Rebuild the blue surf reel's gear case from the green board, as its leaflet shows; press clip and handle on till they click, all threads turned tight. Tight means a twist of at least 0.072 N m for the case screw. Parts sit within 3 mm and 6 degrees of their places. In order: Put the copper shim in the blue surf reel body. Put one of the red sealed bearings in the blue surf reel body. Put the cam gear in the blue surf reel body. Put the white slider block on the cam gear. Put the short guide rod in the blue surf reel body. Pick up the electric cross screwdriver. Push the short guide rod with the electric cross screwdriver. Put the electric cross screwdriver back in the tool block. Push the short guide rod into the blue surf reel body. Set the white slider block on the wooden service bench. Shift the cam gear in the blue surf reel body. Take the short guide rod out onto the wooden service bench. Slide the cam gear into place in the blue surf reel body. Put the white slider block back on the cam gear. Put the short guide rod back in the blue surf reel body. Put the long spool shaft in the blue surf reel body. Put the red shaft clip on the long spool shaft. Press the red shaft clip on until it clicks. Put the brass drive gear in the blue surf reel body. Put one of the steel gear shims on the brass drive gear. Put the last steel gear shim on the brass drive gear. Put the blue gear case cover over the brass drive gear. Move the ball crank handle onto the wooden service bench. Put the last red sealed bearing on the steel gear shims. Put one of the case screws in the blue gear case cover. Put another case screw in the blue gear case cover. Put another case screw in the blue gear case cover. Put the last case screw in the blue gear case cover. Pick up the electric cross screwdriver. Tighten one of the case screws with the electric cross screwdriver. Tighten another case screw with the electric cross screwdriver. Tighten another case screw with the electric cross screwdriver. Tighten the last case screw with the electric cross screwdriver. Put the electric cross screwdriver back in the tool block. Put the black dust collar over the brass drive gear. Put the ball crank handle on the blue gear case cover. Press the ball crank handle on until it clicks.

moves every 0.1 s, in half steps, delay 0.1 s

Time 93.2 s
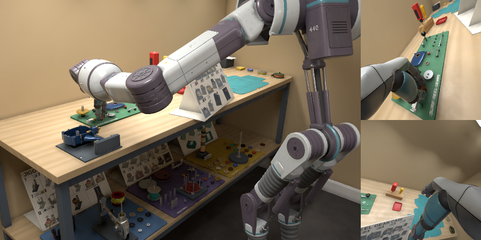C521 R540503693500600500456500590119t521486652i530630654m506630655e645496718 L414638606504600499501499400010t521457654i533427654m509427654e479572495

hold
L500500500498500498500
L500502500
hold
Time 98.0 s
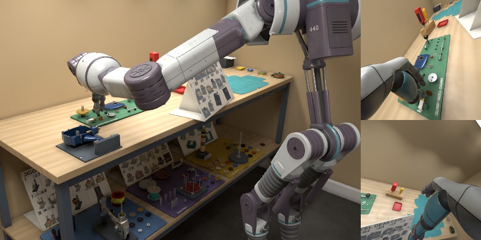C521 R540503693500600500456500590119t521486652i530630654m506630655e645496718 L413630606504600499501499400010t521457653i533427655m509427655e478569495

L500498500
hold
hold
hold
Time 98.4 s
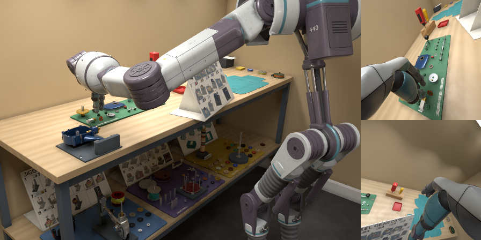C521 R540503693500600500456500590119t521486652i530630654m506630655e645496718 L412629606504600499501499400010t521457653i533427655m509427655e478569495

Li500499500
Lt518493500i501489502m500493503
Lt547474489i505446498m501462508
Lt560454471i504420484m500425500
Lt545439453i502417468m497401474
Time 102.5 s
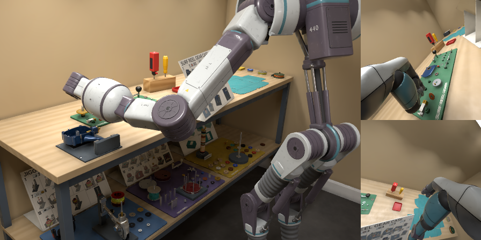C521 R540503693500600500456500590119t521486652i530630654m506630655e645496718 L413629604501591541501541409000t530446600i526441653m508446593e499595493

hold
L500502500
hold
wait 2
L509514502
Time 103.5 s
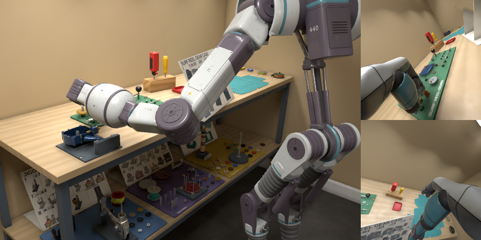C521 R540503693500600500456500590119t521486652i530630654m506630655e645497718 L414634605500590543502543410000t530446600i526441653m508446593e501597493

L502510502
hold
L500500500
hold
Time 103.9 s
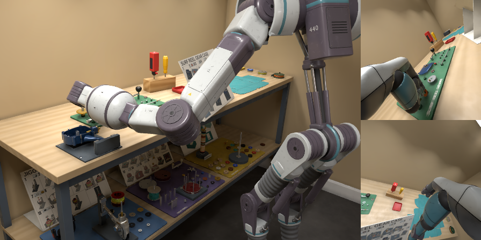C521 R540503693500600500456500590119t521486652i530630654m506630655e645497718 L415635605500590543501543410000t530446600i526441653m508446593e502598494

hold
L500502502
L502504502498502500500
L502504502
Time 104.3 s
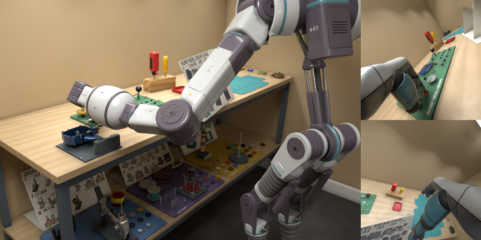C521 R540503693500600500456500590119t521486652i530630654m506630655e645497718 L415636605500591542501542409000t530446600i526441653m508446593e502598494

L500502502
hold
hold
hold
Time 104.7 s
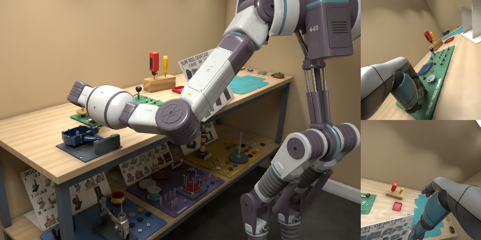C521 R540503693500600500456500590119t521486652i530630654m506630655e645497718 L415636605500591542501542409000t530446600i526441653m508446593e501598494

hold
L500502500
hold
L500504500
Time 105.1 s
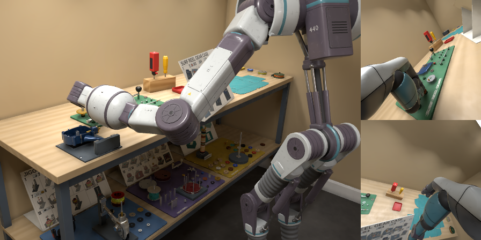C521 R540503693500600500456500590119t521486652i530630654m506630655e645497718 L415636605500591542501542409000t530446600i526441653m508446593e501598494

Li499498501
L500504500
hold
Li500499500
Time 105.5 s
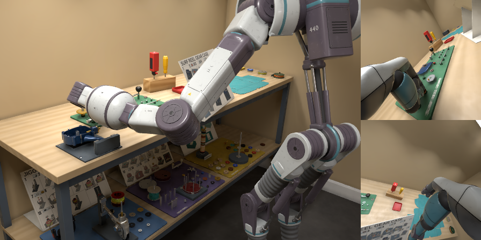C521 R540503693500600500456500590119t521486652i530630654m506630655e645497718 L415637605500591542501542409000t530446600i526440654m508446593e502598494

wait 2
L500502502
hold
L501502504i499498501
L503502504
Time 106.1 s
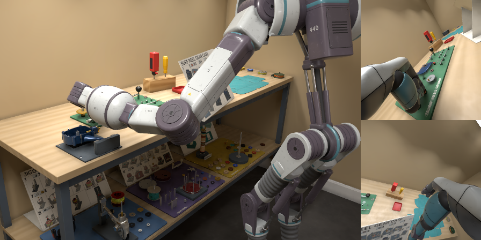C521 R540503693500600500456500590119t521486652i530630654m506630655e645497718 L415637605500591542501542409000t530446600i526441654m508446593e502598494

L503502504i500499500
L505502503
L505502503
L503502504i500502499
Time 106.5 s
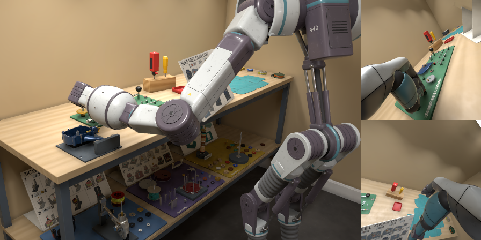C521 R540503693500600500456500590119t521486652i530630654m506630655e645497718 L415637606500591542501542409000t530445600i526439654m508446593e502598494

L503500504
hold
L500502502
hold
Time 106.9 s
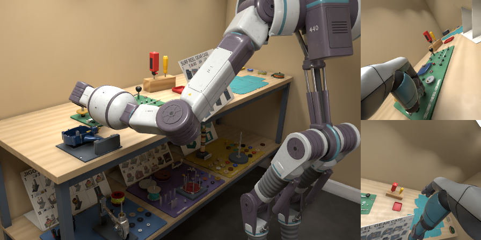C521 R540503693500600500456500590119t521486652i530630654m506630655e645497718 L416637607500591542501542409000t530445600i526441653m508446593e502598494

L500502500
hold
hold
L500496500
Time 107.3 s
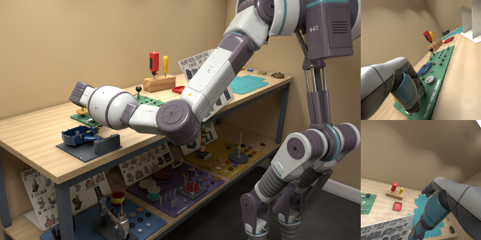C521 R540503693500600500456500590119t521486652i530630654m506630655e645496718 L416637607500591542501542409000t530445600i526441653m508446593e502598494

L500490500
L496478501i500503499
L492466500i500503500
L492456500
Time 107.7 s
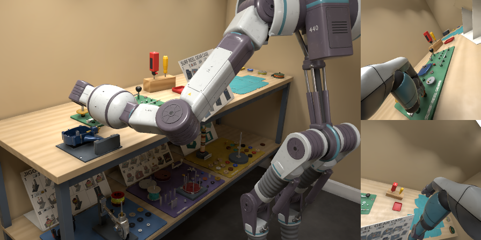C521 R540503693500600500456500590119t521486652i530630654m506630655e645497718 L416635607500591542501542409000t530445600i526441653m508446593e501598494

L492456500
L494472501i500501500
L498490500
L500498500i500499500
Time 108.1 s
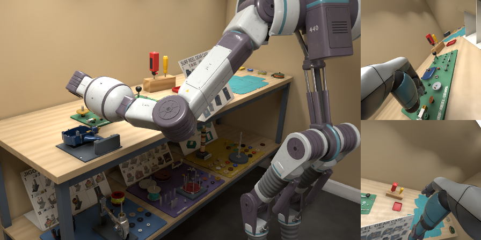C521 R540503693500600500456500590119t521486652i530630654m506630655e645496718 L414627607500591542501542409000t530445600i526443653m508446593e499595493

L500498500i500498501
Li500499500
hold
hold
L503528493i500499500
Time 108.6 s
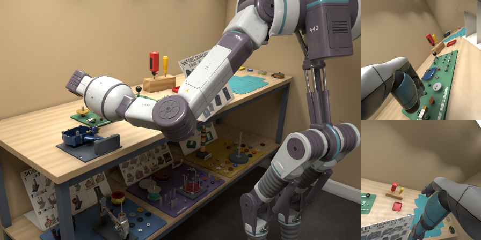C521 R540503693500600500456500590119t521486652i530630654m506630655e645497718 L414626607500591542501542409000t530446600i526441653m508446593e499595493

L506554489502498502500
L506552491
L504528497
L500514502
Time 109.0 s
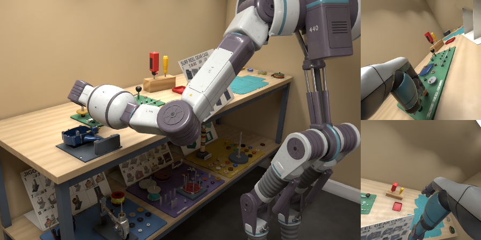C521 R540503693500600500456500590119t521486652i530630654m506630655e645497718 L415635605499590543501543410000t530446600i526441653m508446593e503599494

L500508500
L500504500
hold
L500500500
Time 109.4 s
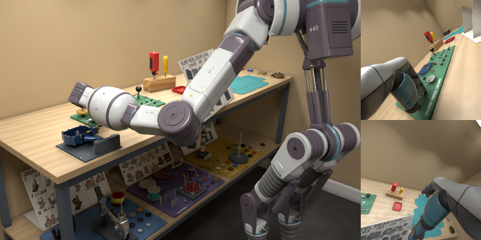C521 R540503693500600500456500590119t521486652i530630654m506630655e645496718 L415636605499590543501543410000t530446600i526441653m508446593e503599494

hold
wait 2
L500502500
L500504500
L500504500
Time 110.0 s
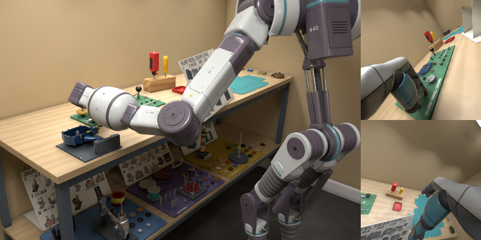C521 R540503693500600500456500590119t521486652i530630654m506630655e645497718 L415637605499590543501543410000t530446600i526441653m508446593e503599494

L500504500i499498501
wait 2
L500502502i500499500
L502504502
hold
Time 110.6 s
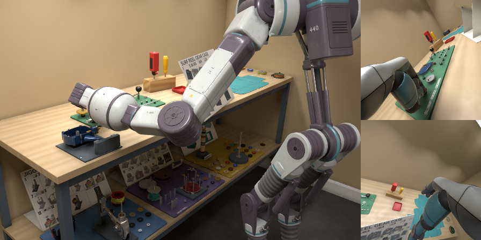C521 R540503693500600500456500590119t521486652i530630654m506630655e645497718 L415637605499590543501543410000t530446600i526440654m508446593e503600494

hold
L502502502
hold
L502504502i499498501
L502504500
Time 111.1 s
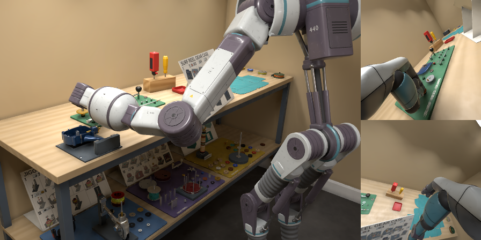C521 R540503693500600500456500590119t521486652i530630654m506630655e645497718 L416637606499590543501543410000t530446600i526441654m508446593e503600494

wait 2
Li500501500
hold
L500498502i500502499
L500492500
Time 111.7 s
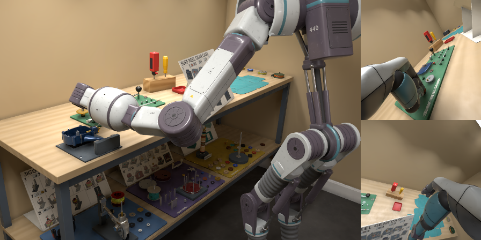C521 R540503693500600500456500590119t521486652i530630654m506630655e645497718 L416637605499590543501543410000t530446600i526439654m508446593e504600494

L496478501
L492464500i500499500
L492458500
L494460501
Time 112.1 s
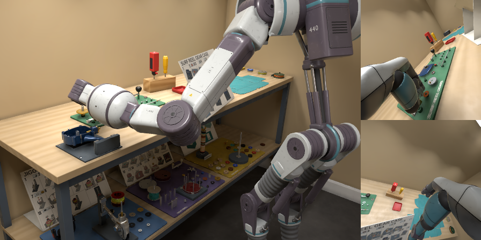C521 R540503693500600500456500590119t521486652i530630654m506630655e645496718 L415633606499590543501543410000t530446600i526441653m508446593e502598494

L494472501
L496486501
hold
hold
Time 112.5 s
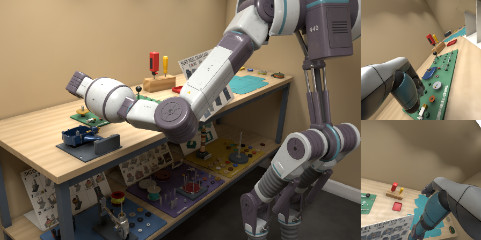C521 R540503693500600500456500590119t521486652i530630654m506630655e645497718 L414626606499590543501543410000t530446600i526441653m508446593e500596493

hold
L489492506
L478484510
L481486510
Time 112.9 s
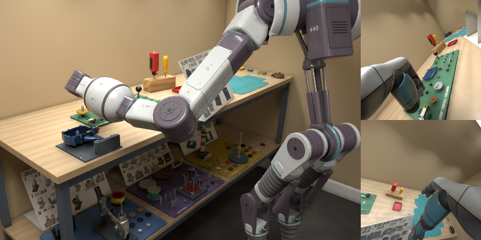C521 R540503693500600500456500590119t521486652i530630654m506630655e645497718 L412625606499590543501543410000t530446600i526441653m508446593e499596493

L493494503
L498498500
hold
hold
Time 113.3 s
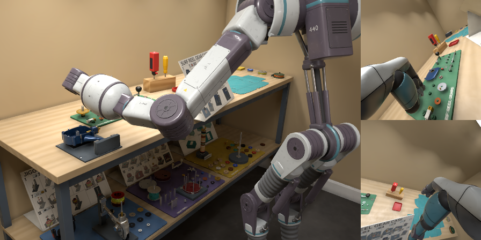C521 R540503693500600500456500590119t521486652i530630654m506630655e645497718 L411624607499590543501543410000t530446600i526441653m508446593e497594495

hold
Li500498501
Lt500498506i500493502m500500505
Lt497509535i499468506m499494526
Lt494539552i503446503m498467551
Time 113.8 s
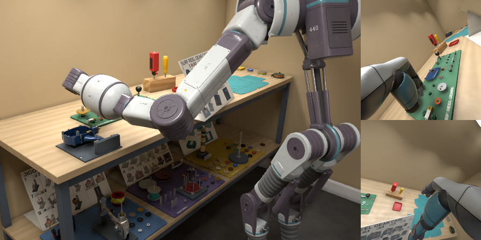C521 R540503693500600500456500590119t521486652i530630654m506630655e645497718 L411624607499590543501543410000t529446603i526437655m508446596e497594495

Lt491562544i503446500m500437554
Lt495558520i506458495m501437534
Lt498530502i506476495m503456511
Lt500512498m502478501
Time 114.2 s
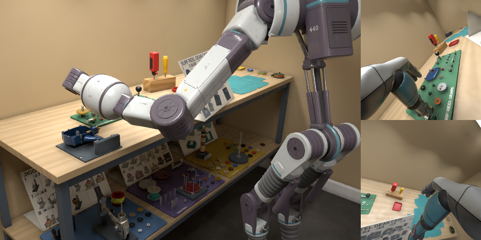C521 R540503693500600500456500590119t521486652i530630654m506630655e645497718 L411624607499590543501543410102t521505654i530382657m508385655e497594495

Lt500506498i503491497
hold
Lt500503499
hold
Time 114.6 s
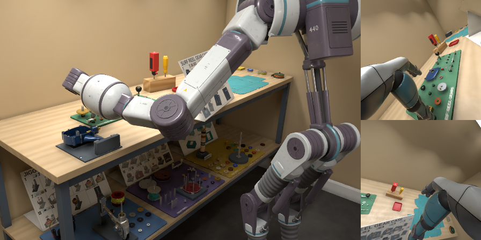C521 R540503693500600500456500590119t521486652i530630654m506630655e645497718 L411624607499590543501543410119t521513652i533376655m509370655e497594495

hold
L505498503498500498500t500492501i500498499m500501499
L508498509496500499500t500489501i500501499m500505499
L510496512494500499500t500487501i500504499m500508500
L510498512492500500500t500489500i501505498m500510500
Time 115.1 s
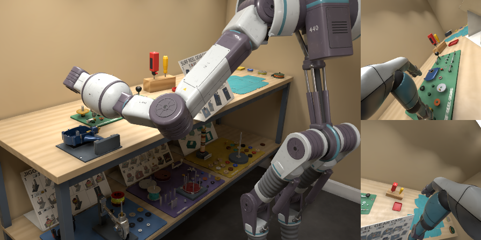C521 R540503693500600500456500590119t521486652i530630654m506630655e645496718 L412624608500591541501541409108t522505653i533380657m509373654e496594495

L510498510490502500500t500489500m500511500
L508498511490502500500t500489500i500505499m500511500
L506498509489500498500t500489500i500507500m500511500
L507502507489500498500t500488500i500510500m500511500
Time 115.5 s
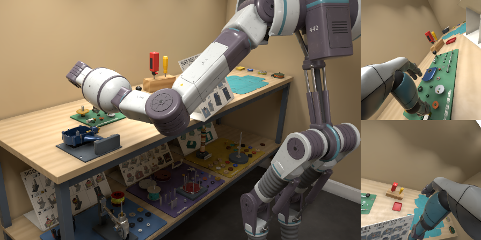C521 R540503693500600500456500590119t521486652i530630654m506630655e645496718 L414623610500595533501533405082t522490653i534387655m509388654e493589493

L505502505487500498500t500488500i500511500m500511500
L505502505487500498500t500489500i500511500m500511500
L503502504487500498500t500491500i500511500m500511500e477468496
L502504502487500498500t500492500i500511500m500512500
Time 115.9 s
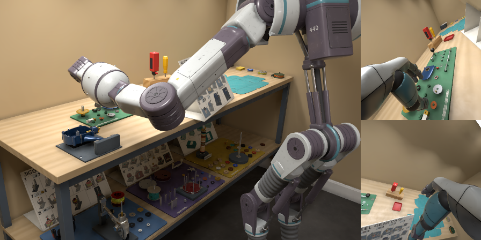C521 R540503693500600500456500590119t521486652i530630654m506630655e645496718 L415624611501597525501525403058t522478653i534399655m509400654e490585493

L500502500487502498500t500493500i500511500m500512500
L500504500487502498500t500492500i500511500m500511500
L498504500487500498500t500492500i500511500m500511500
L498506498487500498500t500492500i500511500m500511500
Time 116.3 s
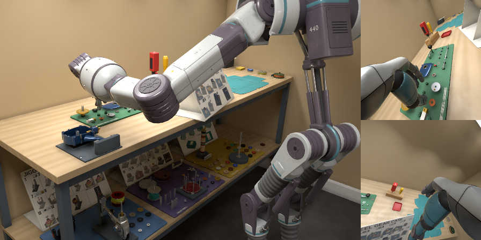C521 R540503693500600500456500590119t521486652i530630654m506630655e645496718 L415625611503599515501515401035t521469653i534413655m509414654e485579493

L497506496487500498500t500491500i500511500m500511500
L495506495487500498500t500491500i500505500m500505500
L493504493488500500500t500498500i500506500m500504500
L492504491490500500500t500497500
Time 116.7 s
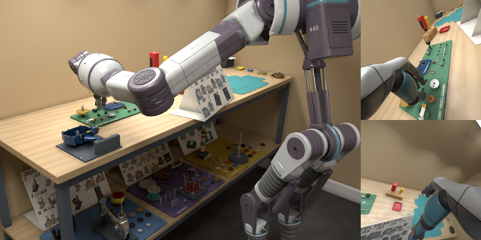C521 R540503693500600500456500590119t521486652i530630654m506630655e645496718 L414626609504600506501506400014t522459653i534424655m509425655e481574494

L492506489492502500500t500500499i500502499m500502499
L490504490492502500500t500494499i499503499m500504499
L493504493494500499500t500499500i500501500m500499500
L495502497t500499500i500501500m500501500
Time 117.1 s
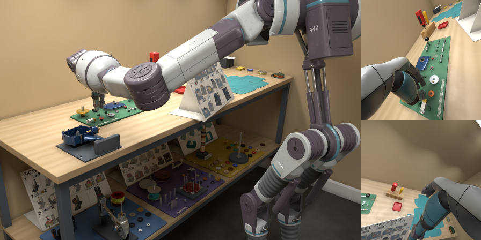C521 R540503693500600500456500590119t521486652i530630654m506630655e645496718 L412627607504600499500499400008t522457652i533427654m509429654e478570495

L498502498t500495499i500503499m500502499
Lt500501500i500499500m500499500
Lt500501501
hold
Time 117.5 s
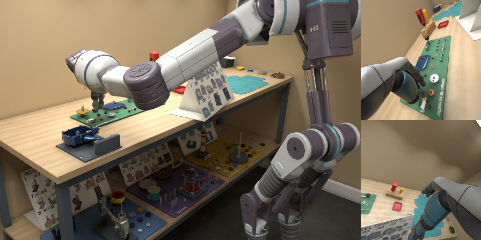C521 R540503693500600500456500590119t521486652i530630654m506630655e645496718 L412628607504600499500499400006t522455652i533429654m509428654e477570495

hold
L510522498
L515542495
L513542495
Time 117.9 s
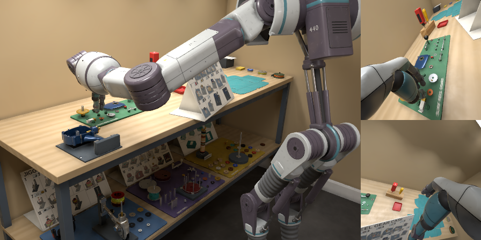C521 R540503693500600500456500590119t521486652i530630654m506630655e645496718 L413631606505600499500499400010t521457653i533427654m509427654e478570495

L504528499500498500500
L500518500
L500510500
hold
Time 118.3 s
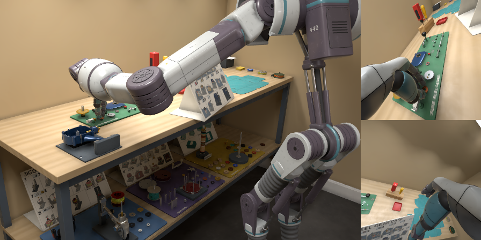C521 R540503693500600500456500590119t521486652i530630654m506630655e645496718 L414637606505600499501499400010t522457653i533427654m509427654e480573495

hold
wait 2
L500502500500502500500
hold
hold
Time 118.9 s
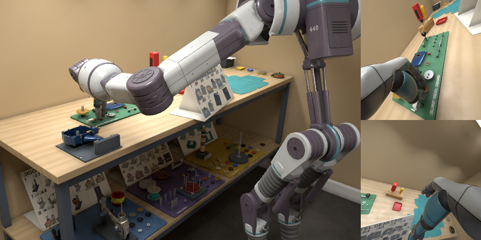C521 R540503693500600500456500590119t521486652i530630654m506630655e645496718 L414637606504600499501499400010t522457653i533427654m509427654e480574495

hold
L502500498
L502502498500498500500
Lt500496500i500503500m500503500
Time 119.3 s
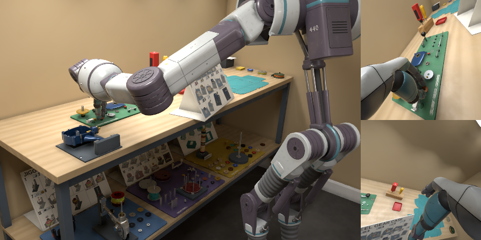C521 R540503693500600500456500590119t521486652i530630654m506630655e645496718 L414637606504600499500499400010t522457653i533427654m509427654e480574495

L500502500t500494500i500504500m500504500
Lt500499500i500504500m500504500
L500504500i500505500m500505500
Li500505500m500504500
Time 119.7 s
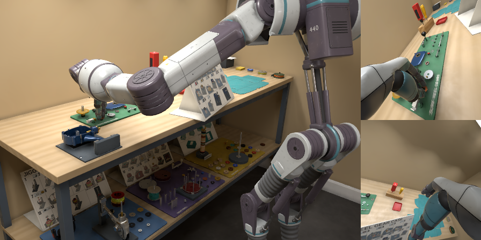C521 R540503693500600500456500590119t521486652i530630654m506630655e645496718 L414637606504600499501499400004t521454654i534430655m509430654e480574495

Lt500501500i500505500m500505500
Lt501493498i499502499m500501499
L500504498t501487497i499504498m499503498
L500502498t502483495i498505497m499504497
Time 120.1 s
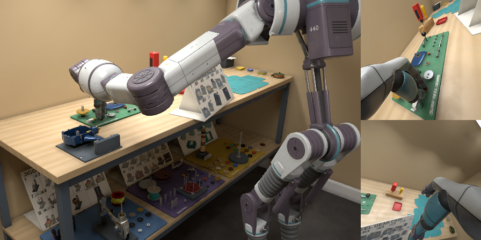C521 R540503693500600500456500590119t521486652i530630654m506630655e645496718 L414637606504600499501499400000t521455653i534434655m509435654e480574495

Li499505498
L500502500
hold
hold
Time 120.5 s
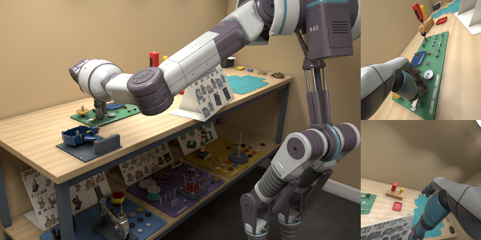C521 R540503693500600500456500590119t521486652i530630654m506630655e645496718 L414637606505600499501499400000t522447652i533434654m508436653e480574495

hold
hold
L500504500
hold
hold
